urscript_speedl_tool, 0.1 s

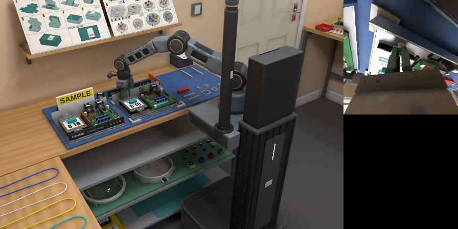R -273 889 1678, 1 100 0, 34 0 94, 8. Base. Camera 1810, -1 52 85, 100 2 0

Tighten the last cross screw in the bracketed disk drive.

speedl(in_tool([0.000, 0.000, 0.000, 0.00, -0.03, 2.22]), a=5)
rq_move(236)
set_base([0.000, 0.000, 0.00])
